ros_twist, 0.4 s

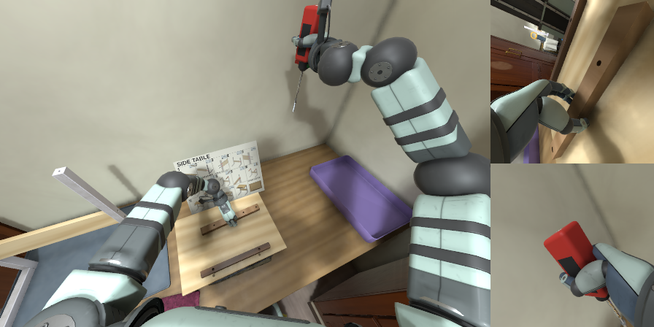R 686 -80 716, 72 69 -10, 69 -72 3, 6, tips 16 28 100, 18 50 102, 4 43 101, -10 50 101. L 456 104 59, 16 -27 -95, 86 50 0, 40, tips 13 -13 104, 20 -66 106, 5 -66 105, -8 -34 55. Base. Head 6 48. Camera 136 7 822, 66 7 -74, 10 -100 0

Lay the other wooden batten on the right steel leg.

right_twist: {linear: {x: 0.000, y: 0.000, z: 0.000}, angular: {x: 0.00, y: 0.00, z: 0.00}}
right_gripper: {position: 0.000}
right_thumb: {thumb_x: 0.000, thumb_y: 0.000, thumb_z: 0.000}
right_index: {index_x: 0.000, index_y: 0.000, index_z: 0.000}
right_middle: {middle_x: 0.000, middle_y: 0.000, middle_z: 0.000}
right_ring: {ring_x: 0.000, ring_y: 0.000, ring_z: 0.000}
left_twist: {linear: {x: 0.000, y: 0.000, z: 0.000}, angular: {x: 0.00, y: 0.00, z: 0.00}}
left_gripper: {position: 0.009}
left_thumb: {thumb_x: 0.010, thumb_y: -0.088, thumb_z: -0.037}
left_index: {index_x: -0.005, index_y: 0.045, index_z: -0.015}
left_middle: {middle_x: 0.000, middle_y: 0.042, middle_z: -0.017}
left_ring: {ring_x: 0.000, ring_y: 0.000, ring_z: -0.008}
cmd_vel: {linear: {x: 0.000, y: 0.000}, angular: {z: 0.000}}
head: {pan: 0.00, tilt: 0.00}
